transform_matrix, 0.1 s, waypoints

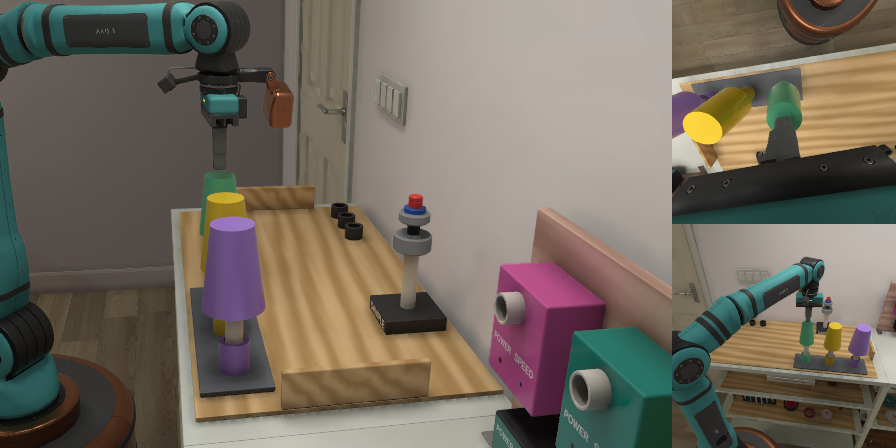R 578 -22 1098, 0 0 -100, -59 81 0, 0. Base. Camera 1163 -1150 1436, -29 90 -33, 95 32 4
matrix: -0.805 -0.593 -0.002 0.578 -0.593 0.805 -0.002 -0.022 0.003 0.000 -1.000 1.098; gripper: 0.000
base: 0.000 0.000 0.000

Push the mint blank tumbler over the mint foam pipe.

matrix: -0.805 -0.593 0.001 0.578 -0.593 0.805 -0.002 -0.022 0.001 -0.002 -1.000 1.086
